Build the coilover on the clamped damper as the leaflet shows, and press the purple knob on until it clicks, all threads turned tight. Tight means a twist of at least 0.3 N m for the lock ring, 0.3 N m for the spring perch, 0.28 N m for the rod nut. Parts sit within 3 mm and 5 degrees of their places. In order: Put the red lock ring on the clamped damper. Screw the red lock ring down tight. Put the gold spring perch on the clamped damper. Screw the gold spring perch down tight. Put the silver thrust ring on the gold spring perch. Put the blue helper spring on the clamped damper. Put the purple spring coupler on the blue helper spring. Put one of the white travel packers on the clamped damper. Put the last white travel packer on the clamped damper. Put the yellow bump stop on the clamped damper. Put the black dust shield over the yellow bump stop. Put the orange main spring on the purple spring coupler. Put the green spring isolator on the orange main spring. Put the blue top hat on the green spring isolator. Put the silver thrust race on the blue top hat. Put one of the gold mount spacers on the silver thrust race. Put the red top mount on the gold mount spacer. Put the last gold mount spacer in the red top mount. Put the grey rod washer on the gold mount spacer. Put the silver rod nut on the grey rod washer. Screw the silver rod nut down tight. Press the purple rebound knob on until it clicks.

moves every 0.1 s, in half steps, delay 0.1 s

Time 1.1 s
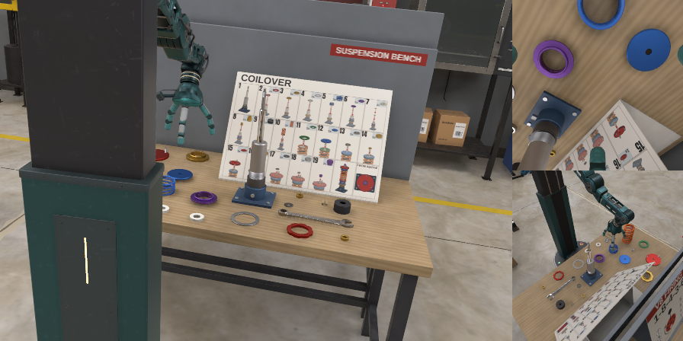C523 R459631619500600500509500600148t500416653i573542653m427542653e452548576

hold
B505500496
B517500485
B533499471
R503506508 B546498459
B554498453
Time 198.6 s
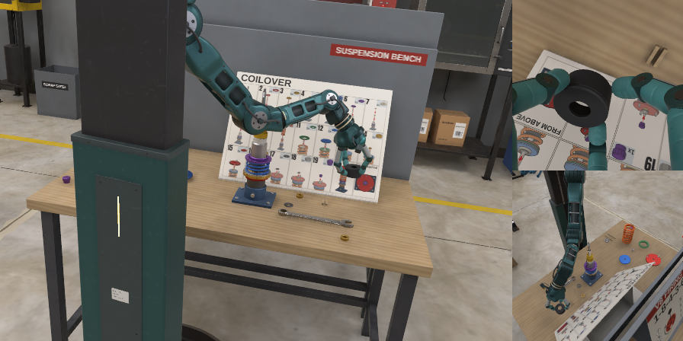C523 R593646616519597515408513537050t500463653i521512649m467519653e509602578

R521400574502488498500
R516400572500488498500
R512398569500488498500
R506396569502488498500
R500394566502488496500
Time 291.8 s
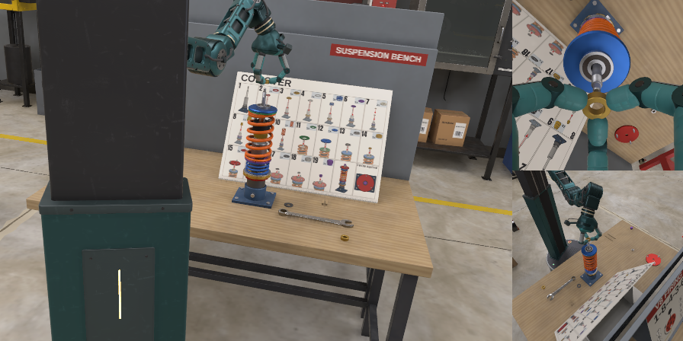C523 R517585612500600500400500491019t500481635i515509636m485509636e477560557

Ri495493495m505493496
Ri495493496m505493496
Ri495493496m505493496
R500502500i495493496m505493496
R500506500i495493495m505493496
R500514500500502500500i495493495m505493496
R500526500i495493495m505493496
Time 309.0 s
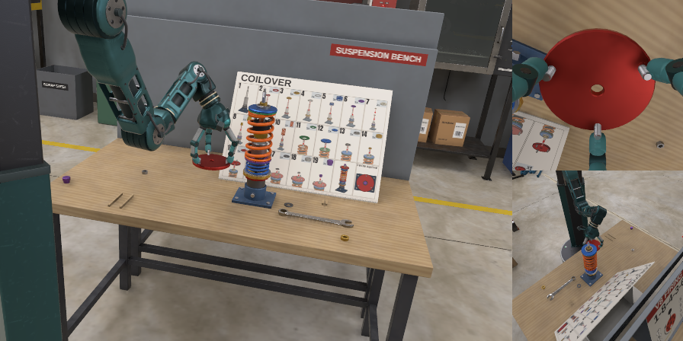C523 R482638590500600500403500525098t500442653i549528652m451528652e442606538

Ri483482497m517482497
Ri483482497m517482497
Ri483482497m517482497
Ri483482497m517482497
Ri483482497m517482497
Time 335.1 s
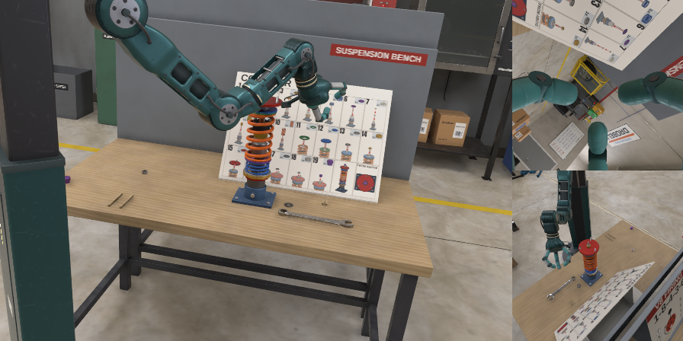C523 R568593604560539570514409539040t500472637i524514637m475514637e488589541

R532540441526550526500
R528542440524548526500
R524546438524548528500
R518548437524550528500
R514548437524550528500
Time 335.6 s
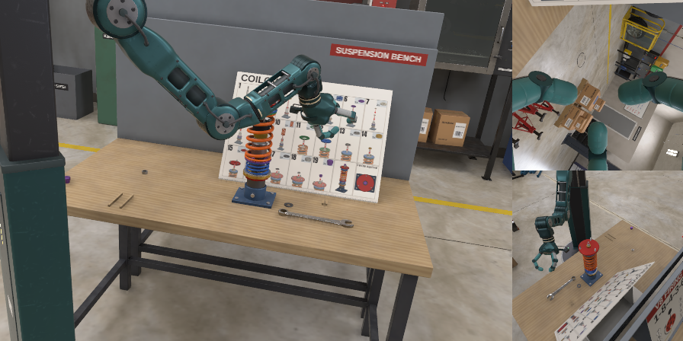C523 R577605588577543548547412504040t500472637i524514637m475514637e488593534

R508550434522550528500
R502552436522550528500
R498554438521548530500
R492556439519548532500
R488556439519550530500
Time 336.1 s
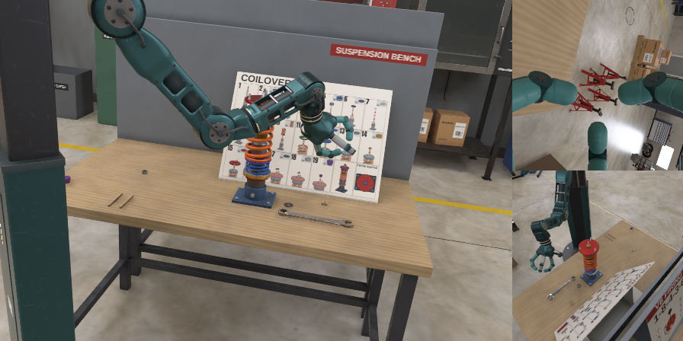C523 R579619570579557521560430461040t500472637i524514637m475514637e486597528

R481556442519550530500
R477556446519550532500
R473554449519548532500
R468554451519548532500
R464550457519548534500
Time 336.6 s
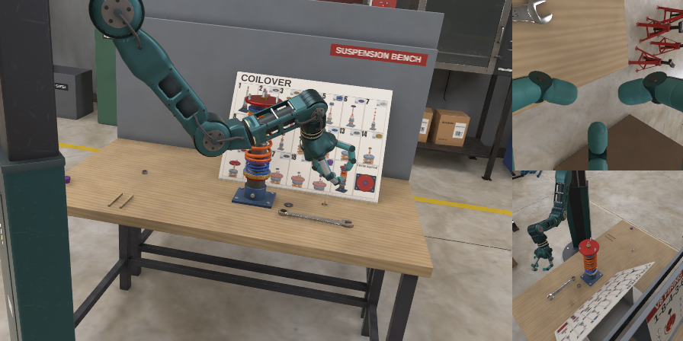C523 R573634554564577500550457425040t500472637i524514637m475514637e484600522

R459548460519548534500
R455548464517548534500
R453546468517546536500
R450542473519546536500
R450538477519546536500
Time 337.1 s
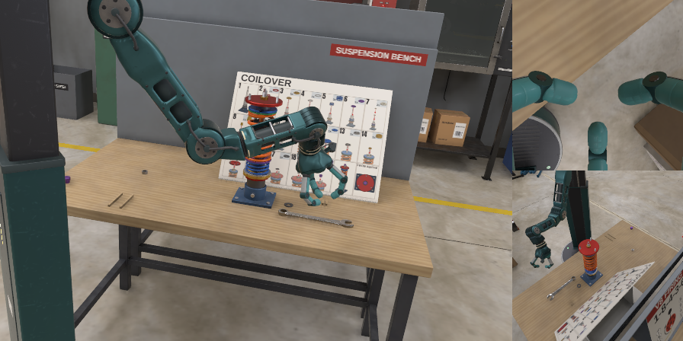C523 R561648544534593492521484404040t500472637i524514637m475514637e481603517

R451532481517544534500
R453528488515540532500
R463522493510530525500
R476514496507520517500
R488506497503510508500
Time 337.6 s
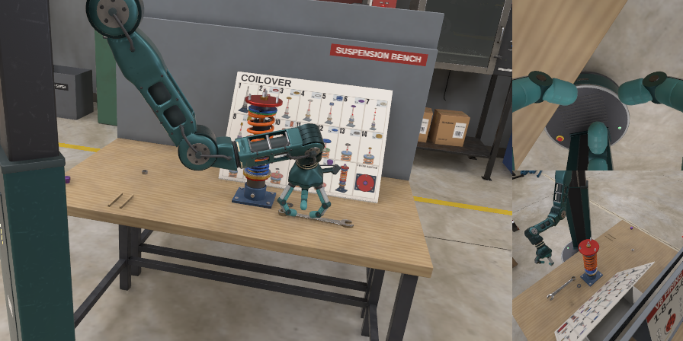C523 R548656539504600499486499401040t500472637i524514637m475514637e478605514

hold
hold
R502500500500500500500
hold
hold
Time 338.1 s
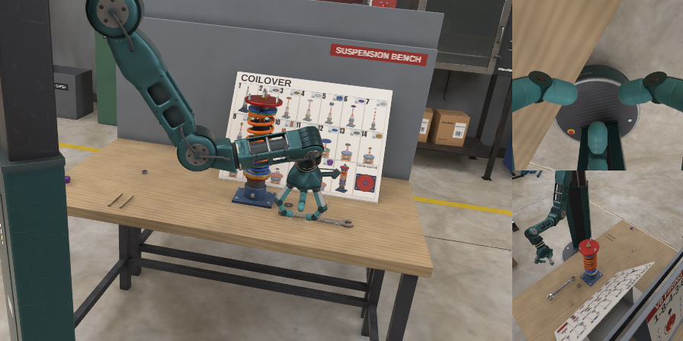C523 R546657539500600500481500402040t500472637i524514637m475514637e478605513

B501500501
B506500510
B516500527
R502500504 B526501546
R503504508 B533502560
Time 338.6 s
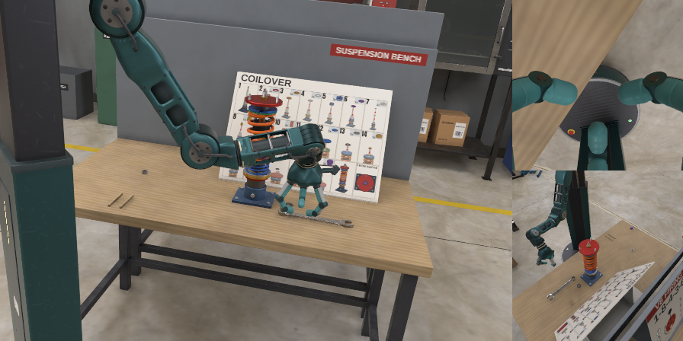C523 R547657547500600500486500401040t500472637i524514637m475514637e480605516

B536502565
B535502561
B530502552
B521501536
B510501516
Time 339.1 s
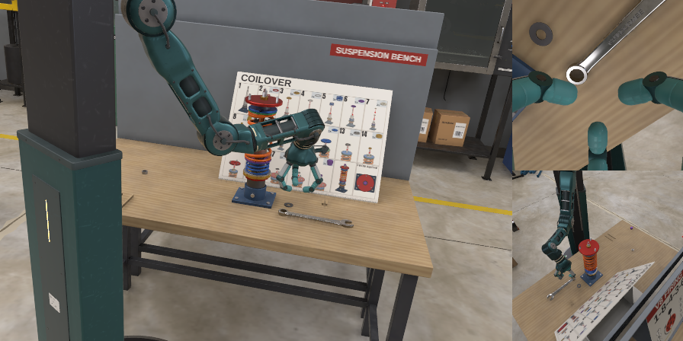C523 R547657586500600500507500400040t500472637i524514637m475514637e488605541

R499496494
R499496492
hold
hold
hold
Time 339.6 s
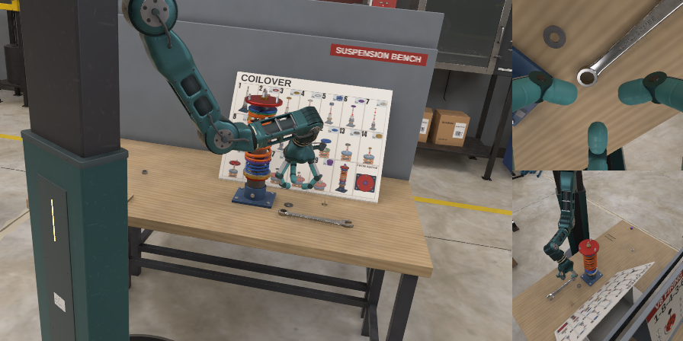C523 R547657587500600500509500400040t500472637i524514637m475514637e488605544

hold
hold
hold
R500504500 B500500500
R500516500e500516500
